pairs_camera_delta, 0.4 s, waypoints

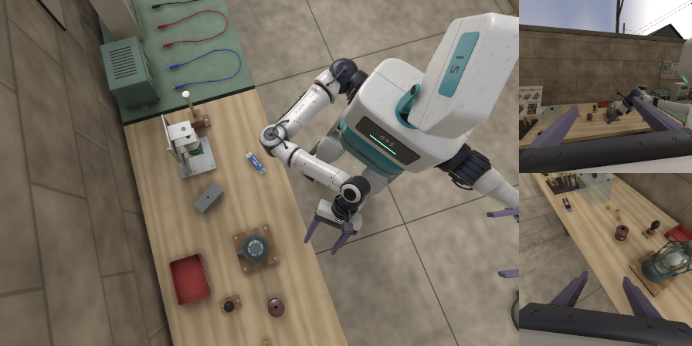R 198 231 965, -23 72 65, -92 -37 9, 82. L 568 167 700, -99 13 4, -13 -99 8, 128. Base. Camera 1114, 1 -25 -97

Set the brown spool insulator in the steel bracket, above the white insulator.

R: position x=-1 y=-1 z=+0 rotation rx=+0.4 ry=+0.0 rz=-0.5 | L: position x=-2 y=+1 z=+0 rotation rx=+0.0 ry=+0.0 rz=+0.1 | base forward=-2 left=+0 turn_left=+1.4
